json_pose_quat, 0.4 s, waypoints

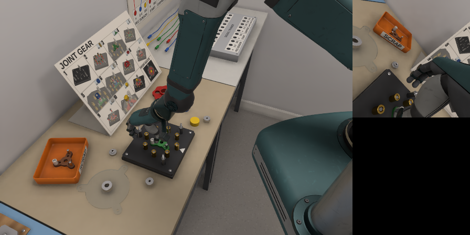R 375 415 88, 10 -5 -99, 50 87 1, 57, tips 15 10 125, 24 81 125, 6 82 126. Base. Camera -177 401 733, 69 -11 -72, -15 -99 1
{"arm": {"position": [0.375, 0.415, 0.088], "rotation": [0.053, 0.258, 0.965, -0.011], "gripper": 0.057, "thumb": [0.015, 0.010, 0.125], "index": [0.024, 0.081, 0.125], "middle": [0.006, 0.082, 0.126]}, "base": [0.000, 0.000, 0.000]}

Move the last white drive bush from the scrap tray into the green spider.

{"arm": {"position": [0.370, 0.511, 0.092], "rotation": [0.044, 0.233, 0.971, 0.012], "gripper": 0.025, "thumb": [0.015, 0.026, 0.125], "index": [0.024, 0.065, 0.125], "middle": [0.006, 0.066, 0.126]}}
